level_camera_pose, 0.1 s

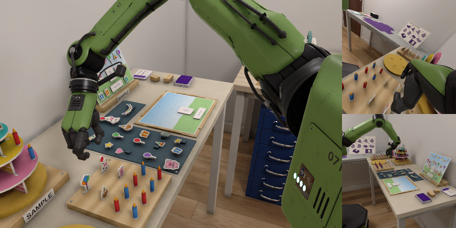R -184 413 528, 12 99 -7, -21 -4 -98, 26, tips 16 18 107, 16 75 108, 6 44 74, -10 40 66. Base. Camera 522, 0 51 86, 100 1 0
R454603382512599493479496402026t500500500i500500500m500500500r500500500 B500500500

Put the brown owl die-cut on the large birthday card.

R454603382512599494479496402026 B500500450
